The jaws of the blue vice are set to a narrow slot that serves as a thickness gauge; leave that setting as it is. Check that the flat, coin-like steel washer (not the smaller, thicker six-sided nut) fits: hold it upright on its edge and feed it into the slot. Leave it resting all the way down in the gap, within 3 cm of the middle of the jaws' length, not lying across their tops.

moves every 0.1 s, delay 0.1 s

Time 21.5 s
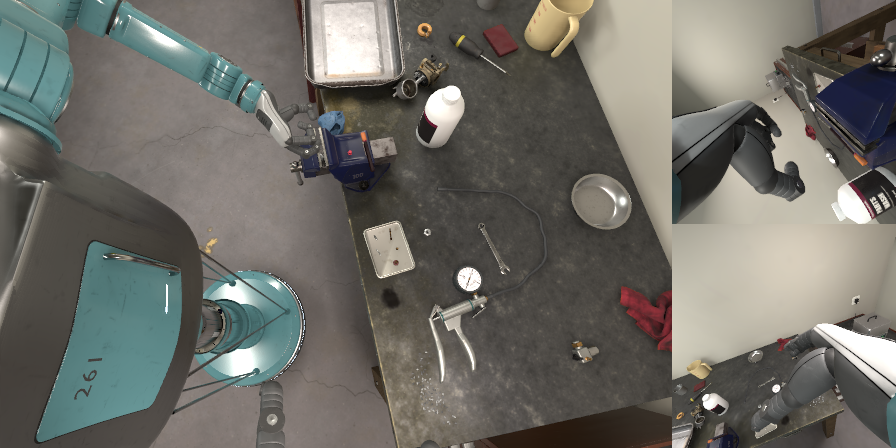C575 R505573232522561577592514463096t515488623i521606624m504606625e468577141 L494679349592536518481500598028t516483607i516423607m506457573e393612372

hold
hold
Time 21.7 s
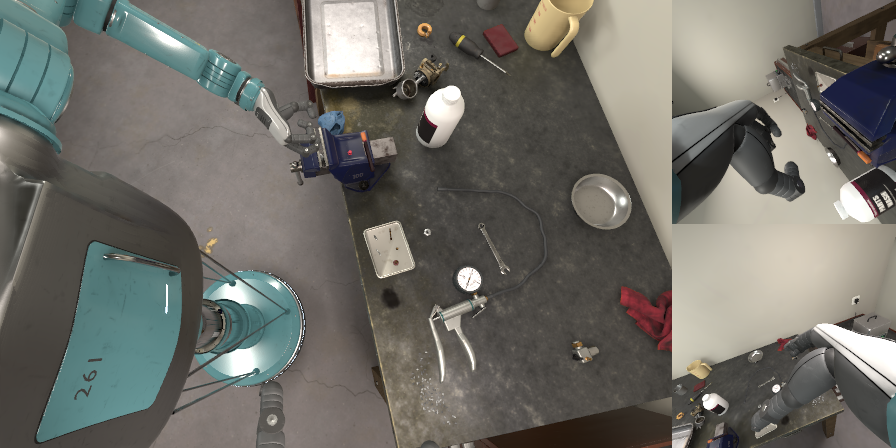C575 R505573232522561577592514463096t515488623i521606624m504606625e468577141 L494679350592535518481500598028t516483607i516423607m506456574e393612372

hold
hold
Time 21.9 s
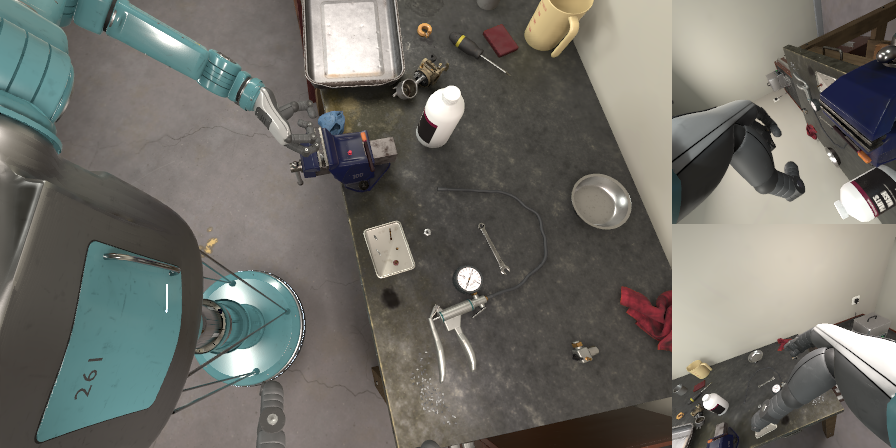C575 R505573232522561577592514463096t515488623i521606624m504606625e468577141 L494679350592535518481500598028t516483607i516423607m506456574e393612372

hold
hold
